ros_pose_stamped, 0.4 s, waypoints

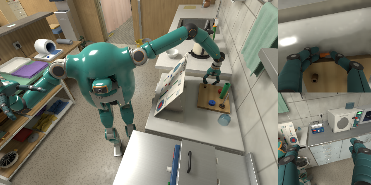R 330 -278 372, 54 76 -37, 80 -60 -6, 126, tips 0 -75 146, 12 74 147, -12 74 147. L 35 777 17, 0 1 -100, 62 79 1, 29, tips 0 24 146, 12 -22 147, -12 -22 147. Base. Camera 791 148 777, -71 6 -70, 15 99 -7
right_pose: {position: {x: 0.3300, y: -0.2783, z: 0.3722}, orientation: {x: -0.747, y: -0.356, z: -0.490, w: 0.274}}
right_gripper: {position: 0.1261}
right_thumb: {thumb_x: 0.0000, thumb_y: -0.0749, thumb_z: 0.1456}
right_index: {index_x: 0.0115, index_y: 0.0736, index_z: 0.1467}
right_middle: {middle_x: -0.0115, middle_y: 0.0736, middle_z: 0.1467}
left_pose: {position: {x: 0.0350, y: 0.7772, z: 0.0172}, orientation: {x: -0.326, y: -0.945, z: -0.005, w: 0.003}}
left_gripper: {position: 0.0291}
left_thumb: {thumb_x: 0.0000, thumb_y: 0.0240, thumb_z: 0.1459}
left_index: {index_x: 0.0115, index_y: -0.0223, index_z: 0.1468}
left_middle: {middle_x: -0.0115, middle_y: -0.0220, middle_z: 0.1465}
base: {forward: 0.0000, left: 0.0000, turn_left: 0.000}

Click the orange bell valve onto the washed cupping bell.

right_pose: {position: {x: 0.3295, y: -0.2778, z: 0.3726}, orientation: {x: -0.747, y: -0.356, z: -0.490, w: 0.274}}
left_pose: {position: {x: 0.0347, y: 0.7772, z: 0.0170}, orientation: {x: -0.326, y: -0.945, z: -0.005, w: 0.003}}
left_gripper: {position: 0.0191}
left_thumb: {thumb_x: 0.0000, thumb_y: 0.0180, thumb_z: 0.1459}
left_index: {index_x: 0.0115, index_y: -0.0173, index_z: 0.1468}
left_middle: {middle_x: -0.0115, middle_y: -0.0170, middle_z: 0.1465}
base: {forward: 0.0003, left: 0.0003, turn_left: -0.001}
